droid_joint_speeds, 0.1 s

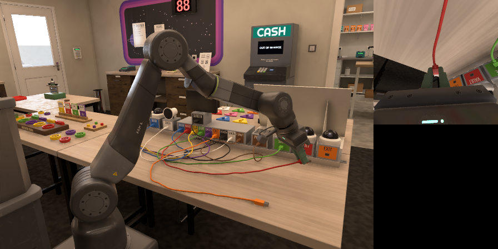R joints 36 38 73 -8 40 15, 546 -452 85, 34 -36 -87, 72 70 0, 14. Torso joints 299. Base. Camera -304 -561 453, 80 53 -29, 55 -84 -3

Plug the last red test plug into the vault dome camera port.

[0.01, 0.21, -0.49, 0.78, 0.30, -1.51, 1.00, 0.000, 0.000, 0.000, 0.00]
